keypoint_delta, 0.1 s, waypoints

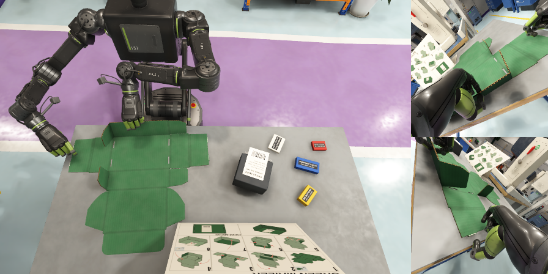R -529 853 380, 19 97 -17, 72 -26 -64, 29, tips 16 17 107, 16 77 108, 6 44 75, -10 40 66, -21 39 60. L -284 807 472, 1 99 -14, -5 14 99, 0, tips 18 -36 107, 19 -53 109, 6 -43 74, -10 -40 66, -21 -39 60. Base. Camera 1657, 1 89 46, 100 -2 0

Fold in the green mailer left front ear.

R500500501500499498500499497t500500500i500500500m500500500r500500500l500500500 L500500500t501488491i503512491m500500497r500500497l500500497 B499500500
